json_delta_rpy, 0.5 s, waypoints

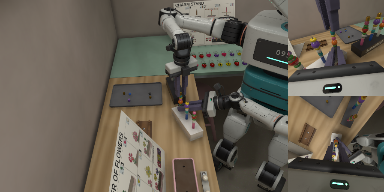R 338 -317 161, 0 0 -100, -90 44 0, 21. L 337 -316 65, 39 -85 -35, -91 -41 0, 11. Base. Camera 1020 138 864, -53 -54 -66, -66 75 -9

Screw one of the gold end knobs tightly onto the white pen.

{"right": {"position": {"x": -0.1, "y": -0.7, "z": -0.3}, "rotation": {"roll": 0.0, "pitch": -0.1, "yaw": 60.1}}, "left": {"position": {"x": 0.6, "y": 0.4, "z": -1.0}, "rotation": {"roll": 0.3, "pitch": 0.0, "yaw": 0.1}, "grip": 0.04}, "base": {"forward": 0.3, "left": 0.0, "turn_left": 0.0}}
